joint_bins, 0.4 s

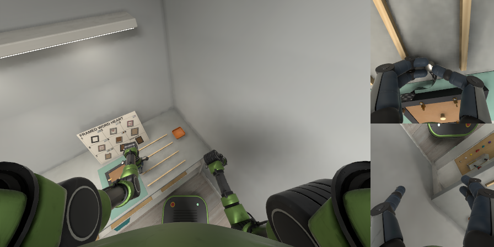R joints -15 -16 102 -39 -90 -76, 369 -218 110, 9 2 -100, -6 100 2, 111, tips 0 -65 146, 12 64 147, -12 63 146. L joints 22 11 55 -3 -105 -4, 389 351 3, 0 1 -100, -95 -30 0, 6, tips 0 8 127, 12 -15 131, -12 -15 130. Torso joints 845. Base. Head 0 55. Camera 105 0 1018, 57 0 -82, 0 -100 0

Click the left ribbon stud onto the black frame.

128 128 128 128 128 128 225 128 128 128 128 128 128 128 128 128 128 127 131 128 126 128 0 128 128 128 128 128 128 128 128 128 128 128 128 128 128 128
